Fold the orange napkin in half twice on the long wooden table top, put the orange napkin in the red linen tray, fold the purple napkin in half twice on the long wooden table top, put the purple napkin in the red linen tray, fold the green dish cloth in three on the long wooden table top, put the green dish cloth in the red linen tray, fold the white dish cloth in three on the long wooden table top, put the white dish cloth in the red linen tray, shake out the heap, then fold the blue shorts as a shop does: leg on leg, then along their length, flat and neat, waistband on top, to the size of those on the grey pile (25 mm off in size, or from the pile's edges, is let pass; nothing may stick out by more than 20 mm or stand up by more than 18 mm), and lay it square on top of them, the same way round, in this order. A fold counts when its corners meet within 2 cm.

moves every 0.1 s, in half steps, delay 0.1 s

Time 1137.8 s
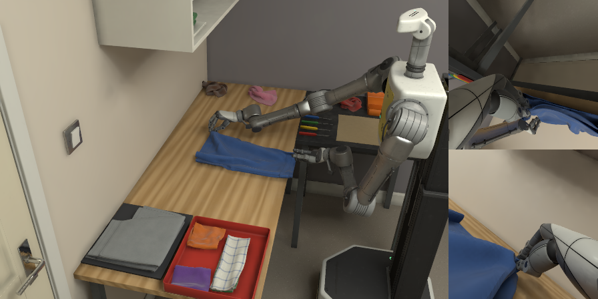C532 R484792757434576499424434498000t517541635i522554636m507553636r488551631e614742735 L583794701401491514495434425000t518453635i527444636m508445635r489449632e631778592

Rt503525490 Lt506455473
R504496496t503525490 Lt506455473
Rt503525490 Lt506455473
Rt503525490 Lt506455473
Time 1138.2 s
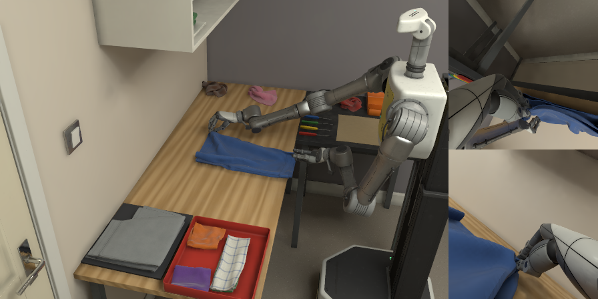C532 R483792757435576499424435498000t517541635i522554636m507553636r488551631e614741735 L583794701401491514495434425000t518453635i527444636m508445635r489449632e631778592

R504498498500502500500t503525490 Lt506455473
R504500500t503525490 Lt506455473
R506502502500502498500t503525490 Lt506455473
R504502502t503525490 Lt506455473
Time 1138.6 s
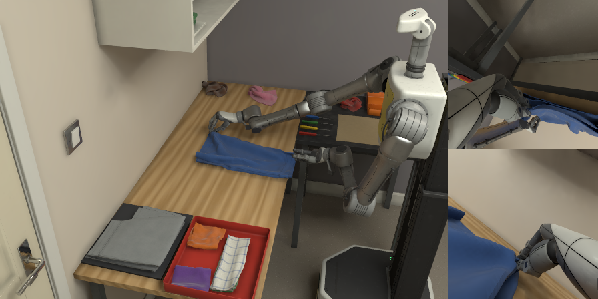C532 R484793758435576500424435499000t517541635i522554636m507553636r488551631e613741735 L583794701401491514495434425000t518453635i527444636m508445635r489449632e631778592

R504504502t503525490 Lt506455473
R504502500500502500500t503525490 Lt506455473
R506500500t503525490 Lt506455473
Rt503525490 Lt506455473
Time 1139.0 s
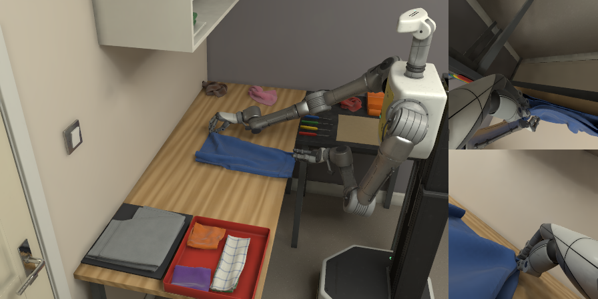C532 R484794759435576500424435500000t517541635i522554636m507553636r488551631e612741734 L583794701401491514495434425000t518453635i527444636m508445635r489449632e631778592

Rt503525490 Lt506455473
Rt503525490 Lt506455473
Rt503525490 Lt506455473
Rt503525490 Lt506455473
Rt503525490 Lt506455473
R506494494t503525490 Lt506455473
Rt503525490 Lt506455473
Rt503525490 Lt506455473
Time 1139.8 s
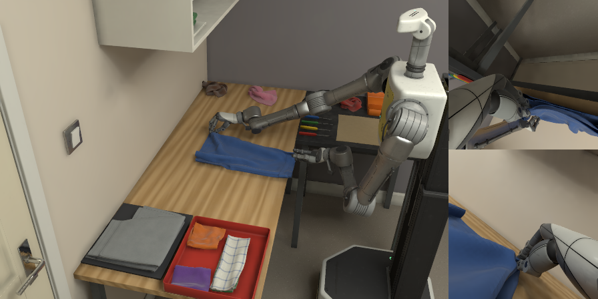C532 R484794759435576500424435500000t517541635i522554636m507553636r488551631e613742734 L583794701401491514495434425000t518453635i527444636m508445635r489449632e631778592

Rt503525490 Lt506455473
Rt503525490 Lt506455473
Rt503525490 Lt506455473
R504494498t502520492i500490496m499495496r500503501 Lt506455473
Rt500506497i502503500m499506499r500510501 Lt506455473
R506494500t499492499i501509499m499516499r500514500 Lt506455473
R506496500t498489500i501518501r500516500 Lt506455473
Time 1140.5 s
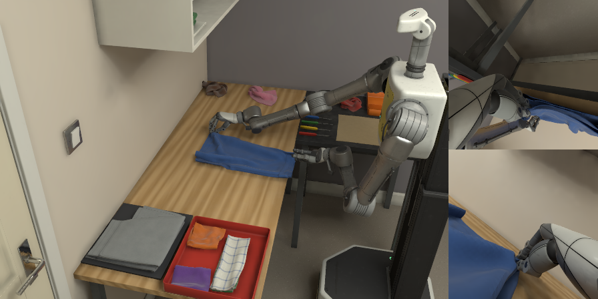C532 R484794759435576500424435500000t517540634i524555636m507556635r488557632e614742735 L583794701401491514495434425000t518453635i527444636m508445635r489449632e631778592

R506496502t498488500i501518499m500514500r500512500 Lt506455473
Rt499494500i501511499m500506500 Lt506455473
R506494500i500502499 Lt506455473
R506494500i500499500 Lt506455473
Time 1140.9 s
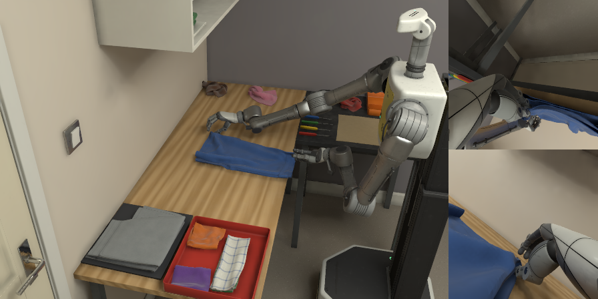C532 R484793760435576500424435500027t515529634i525573635m506572635r488572632e614742735 L583794701401491514495434425000t518453635i527444636m508445635r489449632e631778592

R506494502 Lt506455473
R506494502 Lt506455473
Rt500501500 Lt506455473
Lt506455473
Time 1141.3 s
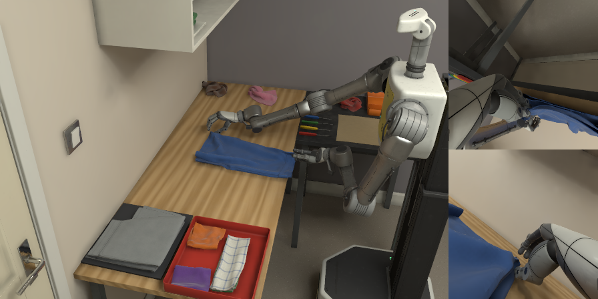C532 R485793761435576500424435500027t515529634i525572635m506572635r488572632e614741736 L583794701401491514495434425000t518453635i527444636m508445635r489449632e631778592

Lt506455473
Lt506455473
Lt506455473
R506496504500500498500 Lt506455473
R510494514500504498500 Lt506455473
R514490524500508496500 Lt506455473
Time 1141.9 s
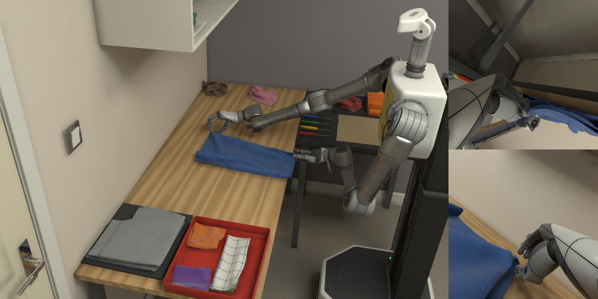C532 R486793763436577501423436501026t515530634i525572635m506572635r488572632e614741737 L583794701401491514495434425000t518453635i527444636m508445635r489449632e631778592

R518486526500510494500 Lt506455473
R518478520500510490500 Lt506455473
R520468508500510486500 Lt506455473
R522456498498510482500 Lt506455473
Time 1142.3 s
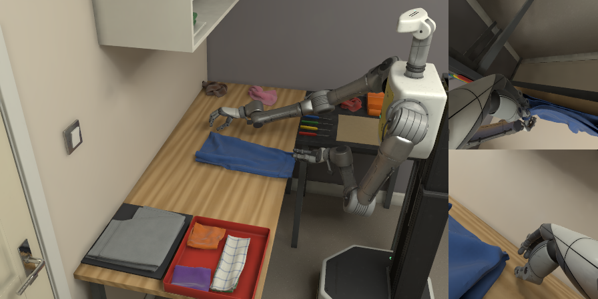C532 R489790768442582505419442507026t515530634i525572635m506572635r488572632e621744741 L583794701401491514495434425000t518453635i527444636m508445635r489449632e631778592

R524444494498510480500 Lt506455473
R524440496498510480500 Lt506455473
R526444494498510478500 Lt506455473
R526448492498506480500 Lt506455473
